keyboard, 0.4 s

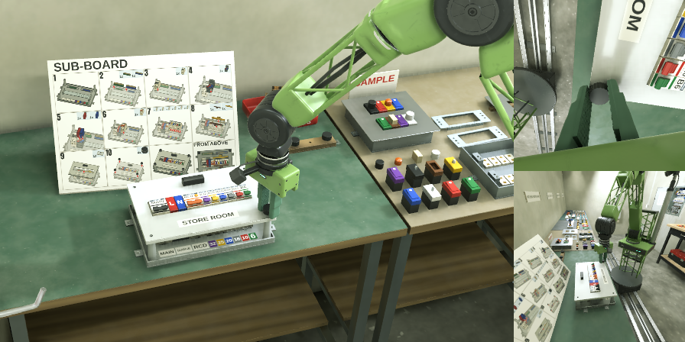R 81 1088 1260, 0 100 0, -69 0 72, 23. Base. Camera 1165, 3 61 79, 100 -5 0

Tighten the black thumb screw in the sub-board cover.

> a1 e34 x13
